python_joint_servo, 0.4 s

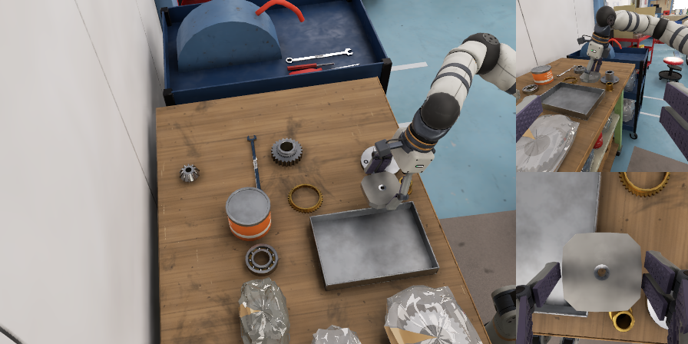R joints 131 45 88 98 91 88 48, 503 -204 935, 34 2 -94, 9 -100 1, 89. L joints 136 104 93 141 -27 -39 136, 292 158 1081, 38 -91 -12, -92 -38 -4, 120. Torso joints 391. Camera 814 398 1840, -4 -61 -79, -99 14 -6
right.servo_j([2.279, 0.787, 1.537, 1.716, 1.585, 1.528, 0.840])
right.gripper.move(0.089)
left.servo_j([2.365, 1.812, 1.624, 2.467, -0.466, -0.673, 2.381])
left.gripper.move(0.120)
torso.move(0.391)

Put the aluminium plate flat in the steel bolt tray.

right.servo_j([2.233, 0.627, 1.553, 1.754, 1.575, 1.468, 0.900])
right.gripper.move(0.079)
left.servo_j([2.363, 1.813, 1.620, 2.468, -0.466, -0.671, 2.377])
